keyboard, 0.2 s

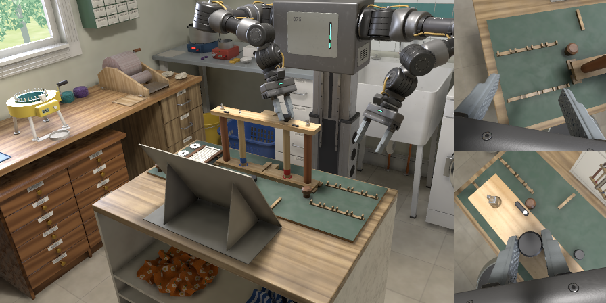R 155 560 1321, 21 86 -46, -91 0 -41, 29. L 394 616 1180, -47 85 -26, -49 -1 87, 78. Base. Camera 826, -4 46 89, 100 8 0

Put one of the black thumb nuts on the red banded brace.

R> f1 z15
